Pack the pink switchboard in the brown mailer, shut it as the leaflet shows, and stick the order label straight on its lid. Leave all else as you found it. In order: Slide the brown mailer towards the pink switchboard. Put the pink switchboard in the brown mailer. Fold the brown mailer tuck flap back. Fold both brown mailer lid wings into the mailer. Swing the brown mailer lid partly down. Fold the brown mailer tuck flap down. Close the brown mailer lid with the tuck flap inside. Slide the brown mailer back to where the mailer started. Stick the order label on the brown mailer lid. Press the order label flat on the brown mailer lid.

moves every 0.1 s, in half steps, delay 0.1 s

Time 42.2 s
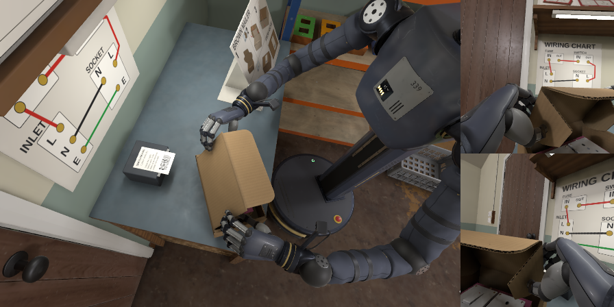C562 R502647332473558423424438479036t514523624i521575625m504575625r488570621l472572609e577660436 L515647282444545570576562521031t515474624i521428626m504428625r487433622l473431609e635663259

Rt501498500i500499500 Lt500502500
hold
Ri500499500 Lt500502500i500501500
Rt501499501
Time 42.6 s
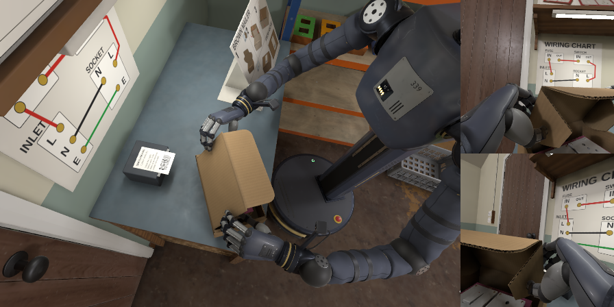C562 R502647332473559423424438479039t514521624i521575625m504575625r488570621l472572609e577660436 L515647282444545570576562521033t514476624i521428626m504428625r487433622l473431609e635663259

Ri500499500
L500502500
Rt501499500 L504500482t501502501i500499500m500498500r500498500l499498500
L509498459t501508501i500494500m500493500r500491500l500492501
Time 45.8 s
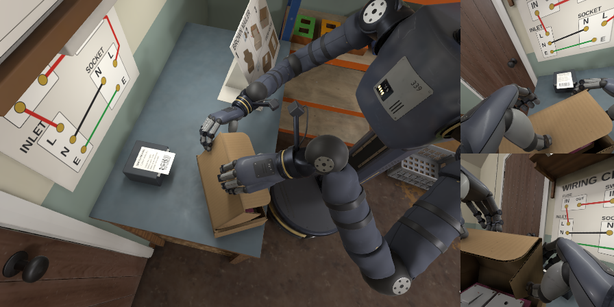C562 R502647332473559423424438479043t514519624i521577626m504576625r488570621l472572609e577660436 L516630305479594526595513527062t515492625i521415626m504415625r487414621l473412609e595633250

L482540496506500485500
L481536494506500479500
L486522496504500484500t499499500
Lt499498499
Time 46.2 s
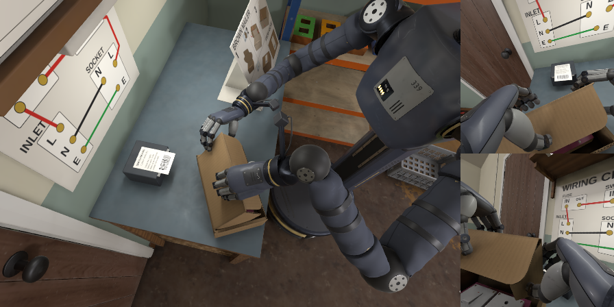C562 R502647332473559423424438479043t514518624i521576626m504576625r488570621l472572609e577660436 L513638305490595529596502527062t516492625i521415626m504415625r487414621l473412609e595634252

hold
hold
Lt498497500
R498500500 Lt499497501i500503500m500504500r500505500l500505500
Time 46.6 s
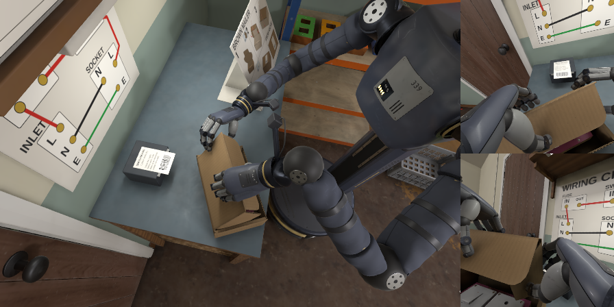C562 R502647332473559423424438479043t514518624i521576626m504576625r488570621l472572609e577660436 L513639305492595530596499527062t516492624i521415626m504415625r487414621l473412609e594634252

R495496509502500500500t501499500i500501500m500502501r500504500l500503500 L500502498500500502500t499498501i500504500m500505500
R492492521504500498500t501495500i500504500m500505501r500509500l500509500 Lm500505500r500505500l500505500
R490484531510498497500t501493500i500506500m500507500r500512500l501509500e473462541 L500504500498500504500t499499500i500499500m500501500r500505500l499504500
R492476537519498494500t501494500i500505500r500509500l500509500 L504506502497500506500t500491499i499502499m500501499r500501500
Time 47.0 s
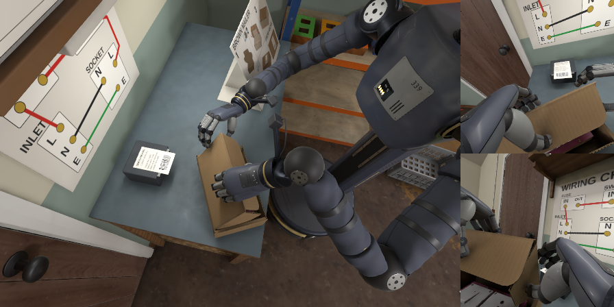C562 R500646335474561425423440478049t514515624i521579626m504579626r488576621l472578609e575658439 L513638304492595530596500527058t516493625i521419626m504419626r487419621l473418609e594634252

R491466539525496493500t501496500l500505500 L508508501497500508500r500501500l500502500
R498464538529496491500l500503500 L512512501497500512500t500491500i500503500m500502500l500502500
R515472548531496490500 L518520504496500520500t499493500i500503500m500505500l500503500
R533484560533496490500t500501500 L523526507493500527500m500506500
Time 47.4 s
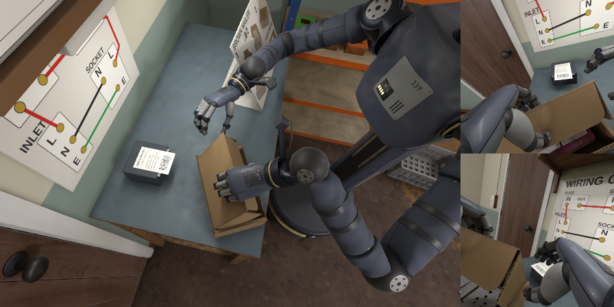C562 R500640344479575437421449465057t515510624i521582626m504583625r488583621l472585609e566645448 L514640305484595527596508527053t516488624i521421625m504419625r487418621l472422609e597636251

R543490567533496490500t500501500 L527532507492500533500t499493500i500503500r500503500l500502500
R543492565533494490500 L527534507492500533500
R541496565533494490500 L525536507492500531500e562534489
R541500565533496490500 L521538506492500531500m500505499e561532493
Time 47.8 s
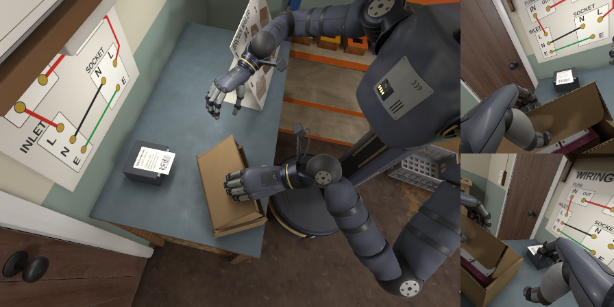C562 R509638359487590457420465452057t515511624i521582626m504583625r488583621l473585609e565633460 L519646306462590521591533525051t516487625i521422625m504420625r487419621l472423609e609644248

R541508565533496490500 L520538504492500533500e566536500
R538512559531496490500 L518536504492500531500r500503500e562534505
R522508537519496492500 L512524503496500518500
L504512502499500506500
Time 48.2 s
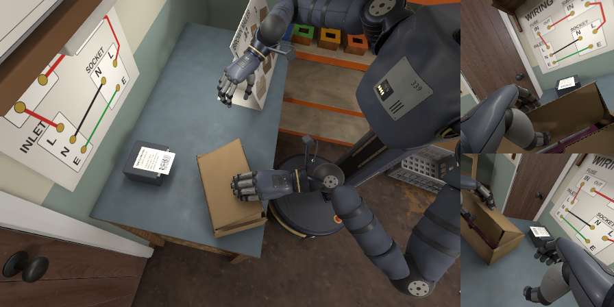C562 R518640374494598479419483444057t515511624i521582626m504583625r488583621l473585609e567623469 L522652307442580516581554522050t516487625i521423625m504421625r487420621l472424609e622651248

L500504500t500493499i500503499m500505499
hold
R500500500 Li500502500m500504500
Lt500494500i500501501r500501500
Lt500495500
R500500500 Lt500497500i500499500m500503500
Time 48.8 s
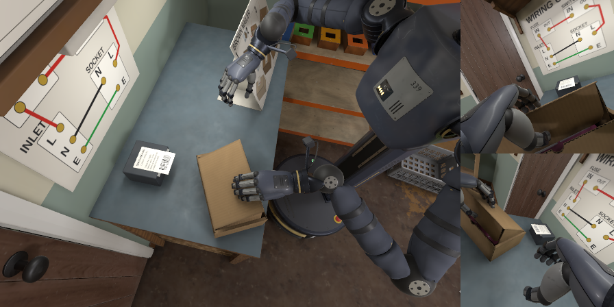C562 R518640374495598480419484443057t515511624i521582626m504583625r488583621l473585609e567622470 L522652307441579516580555522049t516486624i521424626m504421626r487420622l472424609e624652248

hold
Lt500498500r500501500
hold
hold
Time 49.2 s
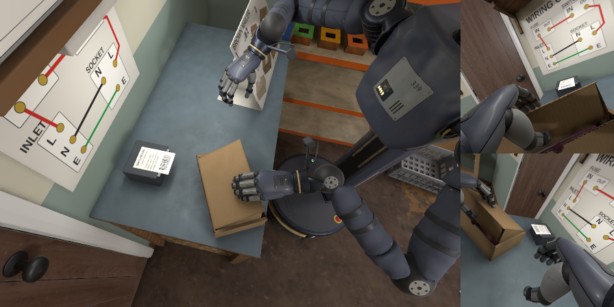C562 R518640374495598480419484443057t515511624i521582626m504583625r488583621l473585609e567622470 L522652307441579516580555522050t516487625i521423625m504421626r487420622l472424609e624652248

Li500501500
R508506515508500499500t500505500i500495500m500495500r500495500l500496500 L498502500503498492500t500498500m500502500r500501500
R525516541521498494500 L498500500505498478500t500499500i500499500m500500501r500500501
R537522561529496491500t500505500i500495500m500495500r500495500l500496500 L498498500506500468500t500501500i500498500m500498500r500498500l500498500
R541524565533496490500t500504500i500496500m500495500r500496500l500496500 L498498500506500464500t500501500i500496500m500497500r500497500l500497500
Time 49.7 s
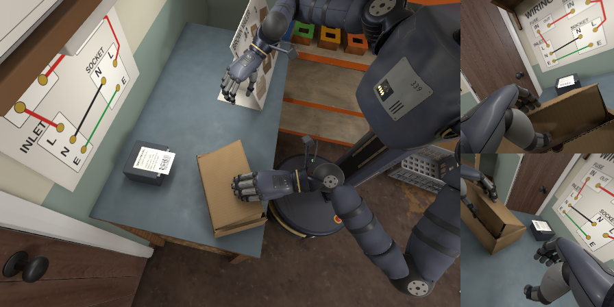C562 R521642379497599487419490442049t515515624i521579626m504579625r488579621l473582609e569621472 L523652307447583517584549524053t516490625i521423625m504420626r487420622l472424609e621651248

R530520550525496491500t500502500i500498500m500499500l500496500 L498500500506500464500t500502500i500495500m500497499r500496500l500495500
R514510522513498495500t501513498i499492499m500497500r500498500 L496500500506500464500i500494500m500497500r500496500l500491500
R504502504t500503500i500497500m500499500 L496502502504498464500t499500500m500498500l501495500
Rt500510498i500494499m500495499 L498506502502498464500t500499500m499500500l500497500e452476511
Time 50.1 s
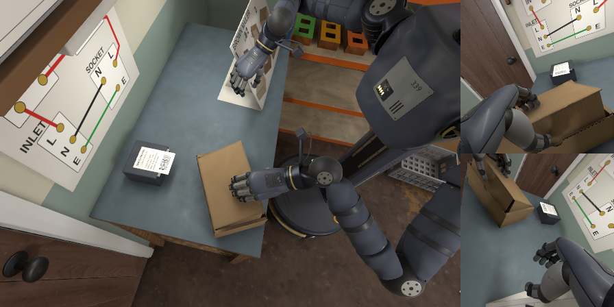C562 R527646390502600504421505439039t515520624i521574625m504576625r488575621l473577609e572617476 L523652307469593521593525525061t516492625i521417625m504414626r488414622l472417609e611646248

Rt499495501i500503500m499500500 L500512502498500468500t500499500l500498500
Rm500501500 L502522502493500473500
L502528502492498481500m499502500r500501500
L502528500m499503500
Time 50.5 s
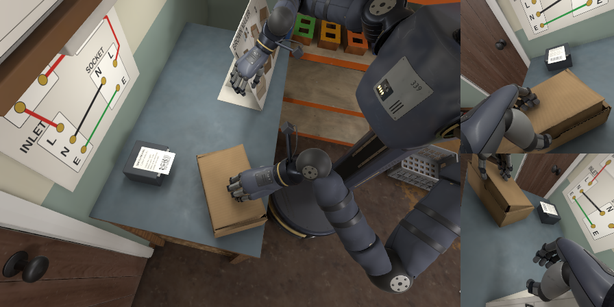C562 R527646390503600505421505439037t515522624i521573625m504574625r488575621l473577609e572617476 L524655308492598519597503526062t515491625i521415625m504413625r488413622l473413609e603642251

R500500498 L502522500498500498500
Lm500503500
L500488498m500503500
L500460500
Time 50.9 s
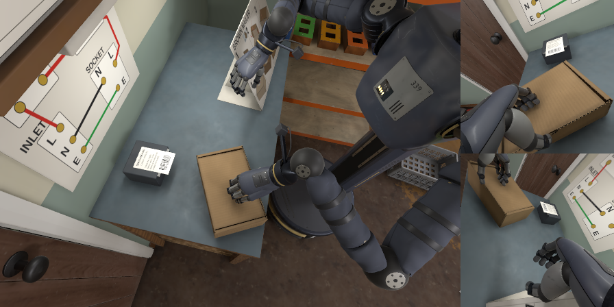C562 R527646390503600505421505439040t515520624i521574625m504575625r488575621l473577609e572617476 L524659308495599516596500526062t515491625i521415625m504414625r488414622l473413609e602643252

L500444484506500503500m500501500
L501452454514498504500m500499500
L503472420521498507500
L506494400527498507500
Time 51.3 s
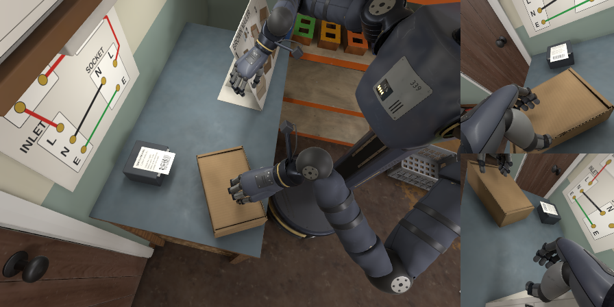C562 R527646390503600504421505439040t515520624i521574625m504575625r488575621l473577609e572617476 L524650304494598521596500527060t515491625i521415625m504416625r488414622l473413609e603640249

L508510392531496510500
L510520392533496510500
L511532403533496510500
L508544414533496512500
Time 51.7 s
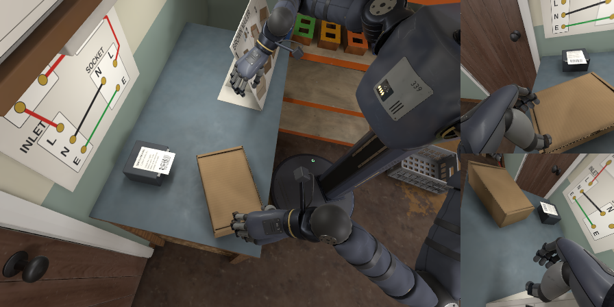C562 R527646389503600505421505439040t515520624i521574625m504575625r488575621l473577609e572617476 L526650282487590542596500529061t515491625i521415625m504415625r488414622l473413609e623639237

L504562428535494512500
L498582443535494510500
L494572465527496507500
L496536485
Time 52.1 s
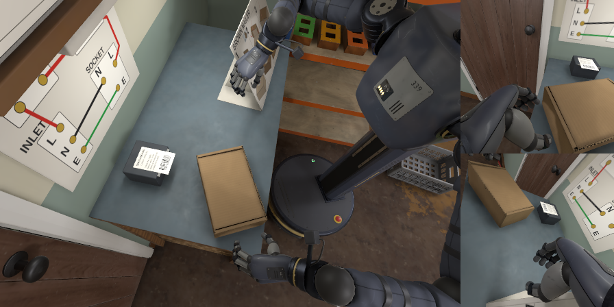C562 R527646390503600505421505439040t515520624i521574625m504575625r488575621l473577609e572617476 L526663267479575563595500532061t515491625i521415625m504415625r488414622l473413609e639641236

hold
hold
hold
hold
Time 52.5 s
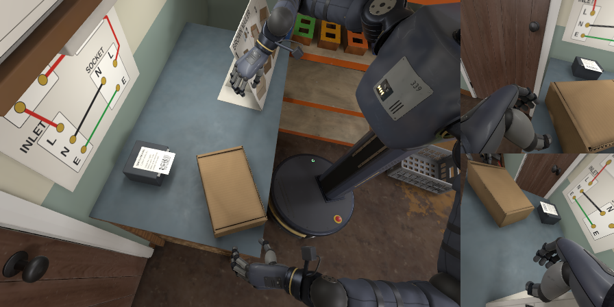C562 R527646390503600505421505439040t515520624i521574625m504575625r488575621l473577609e572617476 L526667265477571567594500533061t515491625i521415625m504415625r488414622l473413609e640644237

L477506511
L453512525
L450512530
L462508530
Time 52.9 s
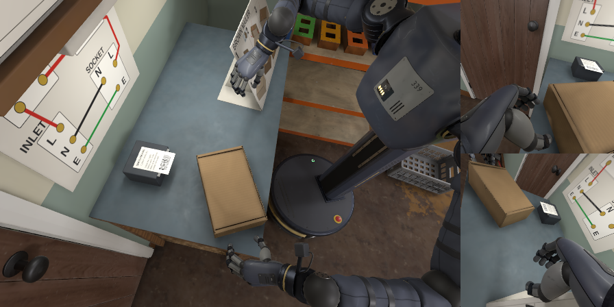C562 R527646389502600505421505439040t515520624i521574625m504575625r488575621l473577609e572617476 L521669267477571567595500533061t515491625i521415625m504415625r488414622l473413609e635646240

L476504529500500502500
L487502529500502502500
L486500533500506500500
L481500540500510500500
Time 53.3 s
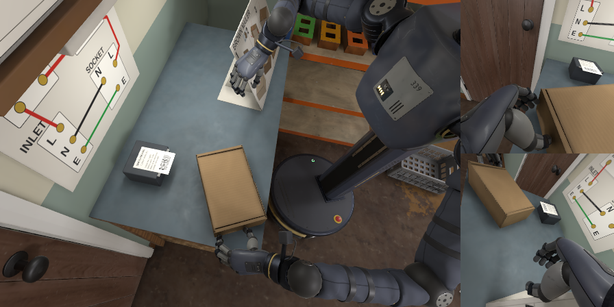C562 R527646389503600505421505439040t515520624i521574625m504575625r488575621l473577609e572617476 L515670274477571567595500532061t515491625i521415625m504415625r488414622l473413609e628648243

L476500550500512500500
L475500558500514500500
L477500562500516500500
L479500562500516500500i500501500
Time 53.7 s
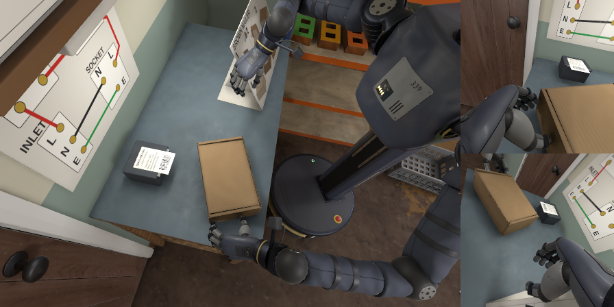C562 R527646390503600505421505439040t515520624i521574625m504575625r488575621l473577609e572617476 L510670284484571569597500523061t515491625i521415625m504415625r488414622l473413609e621650247

L479500562500514500500
L481500562500514500500
L485500563500514500500
L487500563500514500500i501501500
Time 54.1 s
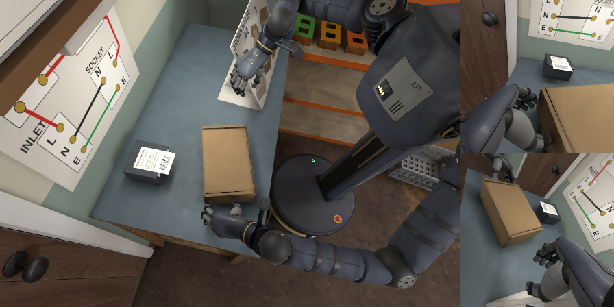C562 R527646390503600505421505439040t515520624i521574625m504575625r488575621l473577609e572617476 L506670297492571570599500512061t515491625i521415625m504415625r488414622l473413609e612651253

L489500563500516500500
L488500565500516500500
L490500565500514500500
L493498564500514502500e469496525
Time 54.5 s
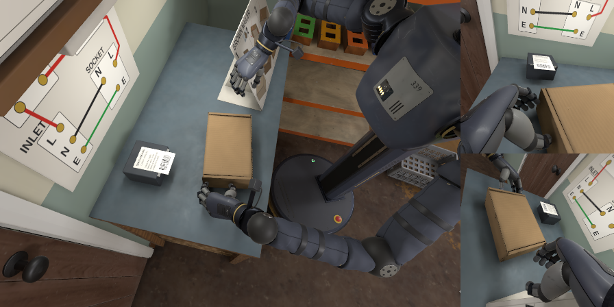C562 R527646390503600505421505439040t515520624i521574625m504575625r488575621l473577609e572617476 L503670311500571571600500500061t515491625i521415625m504415625r488414622l473413609e605651259

L495498562500514502500
L495498560500514500500
L496500552500512500500
L497500542500510500500
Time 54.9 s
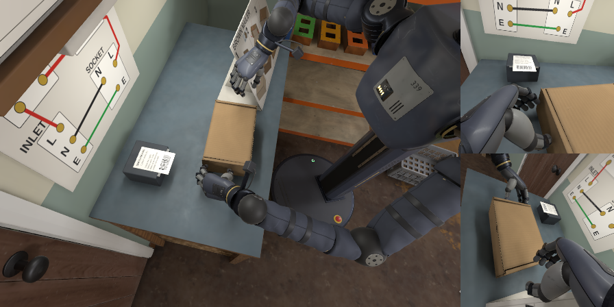C562 R527646390503600505421505439040t515520624i521574625m504575625r488575621l473577609e572617476 L502670325507571570599500490061t515491625i521415625m504415625r488414622l473413609e598650265

L499500522
hold
Li499500500
hold
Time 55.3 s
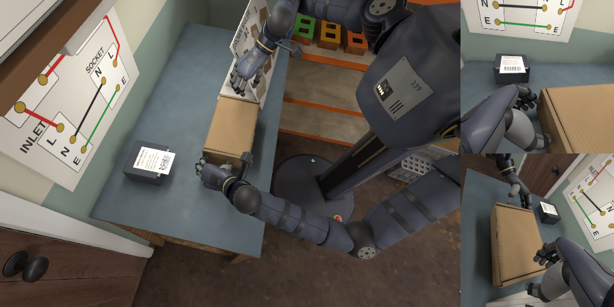C562 R527646390503600505421505439040t515520624i521574625m504575625r488575621l473577609e572617476 L502670331511571570599500485061t515491625i522416625m504415625r488414622l473413609e596650268

hold
hold
L489490475t500493500i500508500m500508500r500508500l500508500
L479480451500500504500t500497500i500502500m500501500r500507500l500506500
L475476455496500518500t501485498i500507499m500504499r500506500l500505500
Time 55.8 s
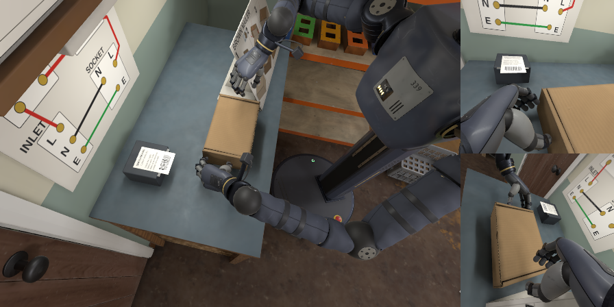C562 R527646390503600505421505439040t515520624i521574625m504575625r488575621l473577609e572617476 L501669329511571570599500485057t515490625i521418625m504417625r488416622l473415609e595649267

L477480473493500529500t500497500i500505500m500505500r500505500l500503500
L479482488490498535500t499497500m500505500l500504500
L480484496490498537500t499500500m500504500
L480484498490498537500t500487498i500506499
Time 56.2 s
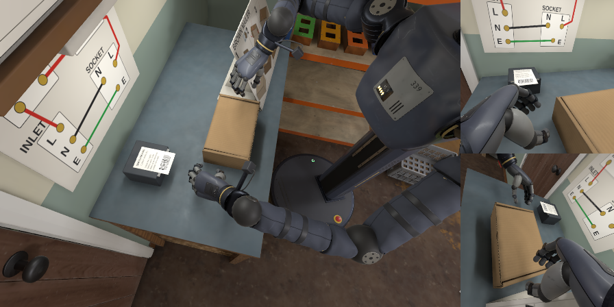C562 R527646390503600505421505439040t515520624i521574625m504575625r488575621l473577609e572617476 L495665321496575566597518485043t515482624i521425625m504423625r488424622l473422609e596649265

L480486498492498535500t500499500i500501500
L482486498492500537500
L482486498492500537500
L482488498490498535500
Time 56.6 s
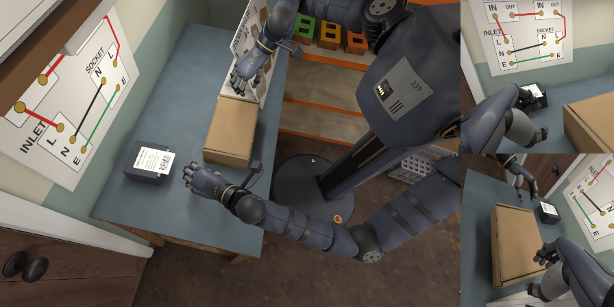C562 R527646390503600505421505439040t515520624i521574625m504575625r488575621l473577609e572617476 L490662320475576561589543484037t515478624i521427625m504425625r488425622l473423609e599652266

L480488498490498535500
L480488498492498537500
L480488496492498537500
L480488496490498537500
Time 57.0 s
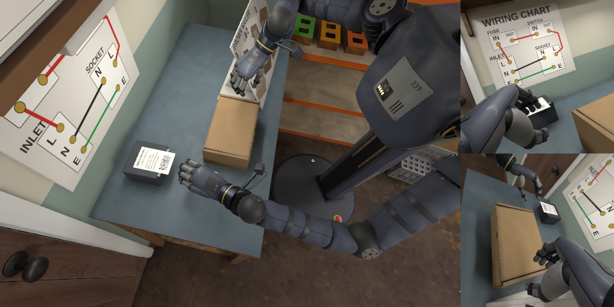C562 R527646390503600505421505439040t515520624i521574625m504575625r488575621l473577609e572617476 L485659320454570555574564481040t515481624i521426625m504425625r488425622l473423609e600654269

L480488498490500537500
L480490498490500537500
L478492499490498535500
L471510507493498527500
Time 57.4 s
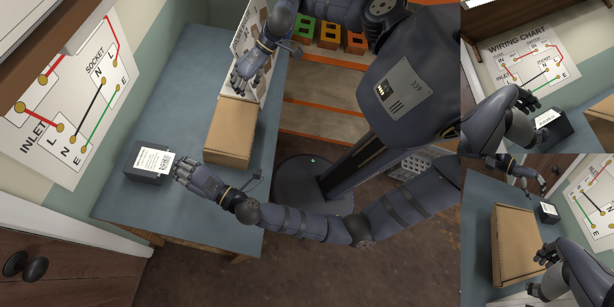C562 R527646390503600505421505439040t515520624i521574625m504575625r488575621l473577609e572617476 L480655319436558550554580476040t515481624i521426625m504425625r488425622l473423609e600658276

L466526514496500520500
L477520511497500510500
L491506505
hold
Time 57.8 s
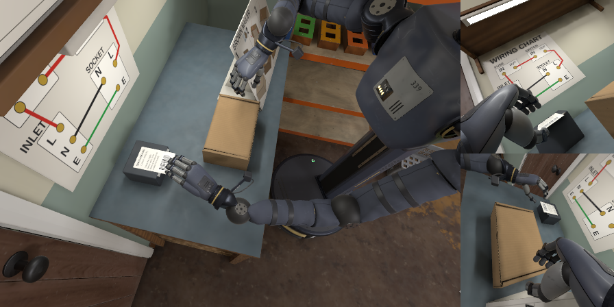C562 R527646390503600505421505439040t515520624i521574625m504575625r488575621l473577609e572617476 L474659321428550548542587473040t515481624i521426625m504425625r488425622l473423609e596659289

hold
hold
Rt500505500i500496500m500497500r500496500l500497500 L485512508t500496500i500504500m500504500r500505500l500503500
Rt500513500i500489500m500489500r500488500l500489500 L472520517t500489500i500511500m500511500r500511500l500511500
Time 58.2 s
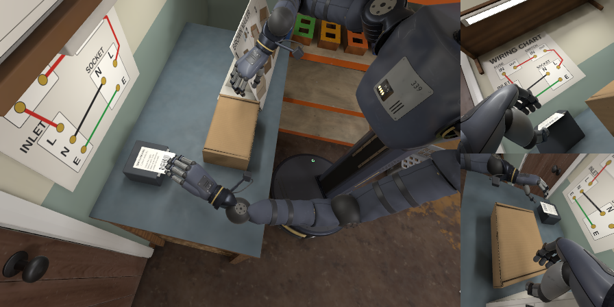C562 R527646390503600505421505439040t515520624i521574625m504575625r488575621l473577609e572617476 L474658321427550547542587473040t515481624i521426625m504425625r488425622l473423609e596658289

Ri500489500m500489500r500488500l500489500 L469520521t501491499i500504500m500502500r500505500l500506500
Rt500505500i500495500m500494500r500495500l500495500 L472518519t500499500i500502500m500502500r500503500l500501500e470476519
Rt500502500i500497500m500496500r500497500l500496500 L476516517t500499500i500502500m500501500r500503500l500503500e471474509
Rt501506498i500497499m500499500 L480514514t501486497i500510498m500506499e475476507
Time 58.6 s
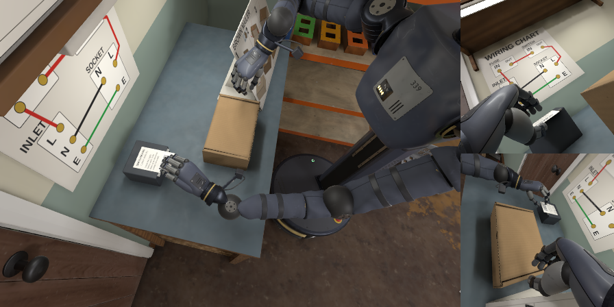C562 R527646390503600505421505439018t515531625i521563625m504564625r488564622l472566609e572617476 L467663325428550547542587473025t515472624i521432625m504431625r488432622l473430609e589654294

Rt500501500i500498500m500498500 L487510509t500498500i500503500m500503500l500503500e483486504
Rt501505499i500498500 Lt500495499i500503499m500502500l500501500e494496501
Rt500498501i500500501 Lt501487496i500508498m501504499
Lt500499500i500501500m500501500
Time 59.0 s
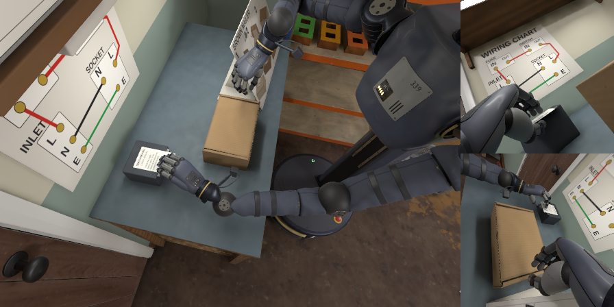C562 R527646390503600505421505439012t515534624i521561625m504562625r488562622l472564609e572617476 L464665327428550547542586473015t515467623i521438625m504435625r488436622l473433609e585651295

Lt500495498i500503499m500502499
Lt499512503i500493502m500499501
Lt499504503i500501502m500503501r500506500l500505500
Li500501501
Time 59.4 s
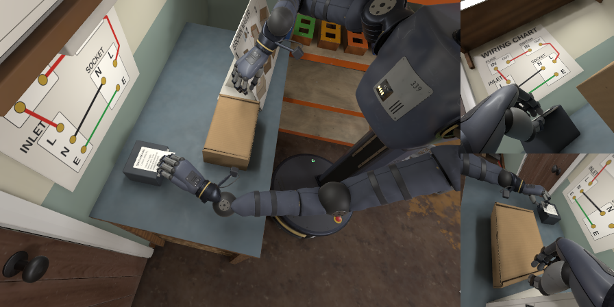C562 R527646390503600505421505439014t515533625i521561626m504562625r488562622l472564609e572617476 L464665327427550547542586473007t516462622i521441624m504437624r488436622l473434609e585651295

Lt500497500i500506499m500505500r500506500l500506500
Lt500494500i500507500m500505500r500506500l500506500
Lt500494500i500505500m500505500r500506500l500506500
Li500505500m500505500r500506499l500506500
